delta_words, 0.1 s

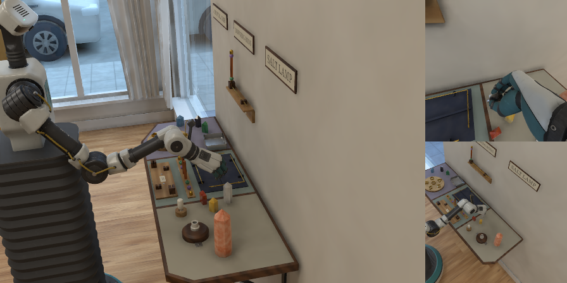R -21 900 1577, 21 84 50, 92 0 -39, 14, tips 15 34 124, 21 61 125, 4 63 125, -13 57 122, -28 59 109. Base. Camera 1049, -2 44 90, 100 4 0

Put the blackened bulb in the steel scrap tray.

R near 1 tipaway 0 close 14t501509497i499493498m500496499r500500500l500500500 B500502502
